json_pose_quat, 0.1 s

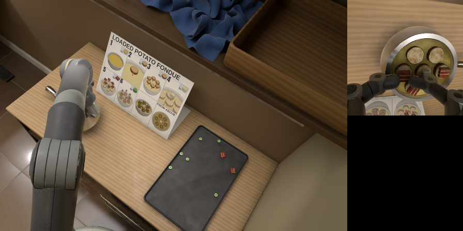R 419 509 914, -5 17 -98, -28 94 17, 15, tips 0 -21 158, 30 115 164, 0 17 160, -30 114 166. Base. Camera 285 -141 1923, 36 35 -87, 79 -61 8
{"arm": {"position": [0.419, 0.509, 0.914], "rotation": [0.012, 0.146, -0.986, -0.086], "gripper": 0.015, "thumb": [0.000, -0.021, 0.158], "index": [0.030, 0.115, 0.164], "middle": [0.000, 0.017, 0.160], "ring": [-0.030, 0.114, 0.166]}, "base": [0.000, 0.000, 0.000]}

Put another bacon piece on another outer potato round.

{"arm": {"position": [0.419, 0.510, 0.909], "gripper": 0.011, "thumb": [0.000, -0.020, 0.157], "middle": [0.000, 0.014, 0.159], "ring": [-0.030, 0.119, 0.161]}}
